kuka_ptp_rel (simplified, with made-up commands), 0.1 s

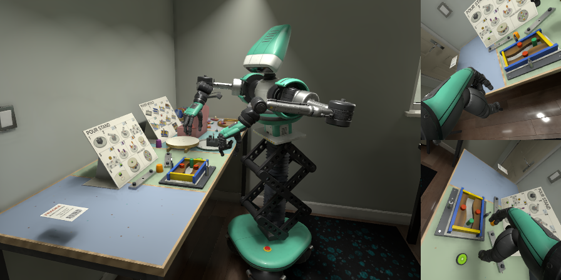R joints 103 25 -89 104 68 -65 48, 499 77 183, 1 0 -100, 79 61 1, 74, tips 15 4 124, 23 92 126, 6 94 125, -10 41 66, -22 39 59. L joints 114 102 -99 115 95 -60 -8, 446 416 174, 0 -2 -100, -94 34 0, 19, tips 15 -23 124, 15 -71 126, 6 -43 74, -10 -40 66, -21 -39 59. Torso joints 241. Base. Camera 824 1403 546, -28 -91 -29, -96 29 0

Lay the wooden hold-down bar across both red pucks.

R: PTP_REL {A1 0.90, A2 4.89, A3 1.17, A4 3.56, A5 2.18, A6 -0.82, A7 -1.75}
R: GRIP(52.3)
R: SET_thumb({thumb_x 0.0, thumb_y 4.4, thumb_z 0.1})
R: SET_index({index_x 0.0, index_y -4.1, index_z -0.5})
R: SET_middle({middle_x 0.0, middle_y -3.5, middle_z 0.0})
L: PTP_REL {A1 -0.01, A2 0.00, A3 -0.03, A4 -0.08, A5 0.06, A6 0.03, A7 -0.10}
L: GRIP(19.3)
